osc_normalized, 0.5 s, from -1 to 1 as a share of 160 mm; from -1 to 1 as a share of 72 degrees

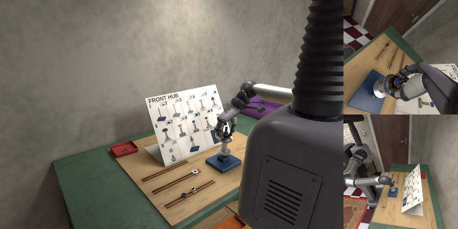R 395 -360 150, 0 0 -100, 42 91 0, 31, tips 13 17 105, 20 60 106, 5 60 105, -8 36 47. Base. Camera -14 341 549, 67 -65 -37, -70 -72 -1

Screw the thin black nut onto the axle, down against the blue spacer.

[-0.004, 0.001, 0.216, 0.001, 0.000, 0.312, -0.12, -0.005, -0.049, 0.002, 0.002, 0.056, 0.002, 0.000, 0.055, 0.001, 0.000, -0.006, 0.026, 0.000, 0.000, 0.000]
